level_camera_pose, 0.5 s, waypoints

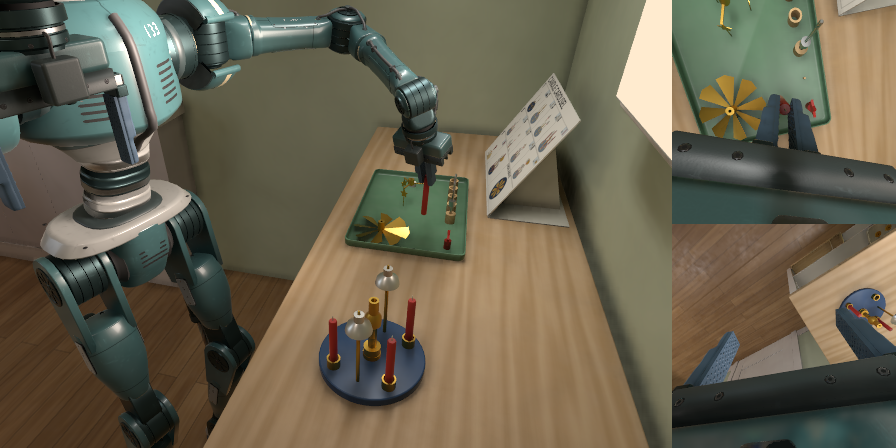R -265 194 415, 0 100 0, 56 0 83, 110. L 193 441 891, 24 93 29, 77 0 -63, 11. Base. Camera 598, -1 53 85, 100 1 0
R434549354500600500556500583110 L548610473524593529577500437011 B500500500

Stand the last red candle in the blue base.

L526610431527593524566500425000
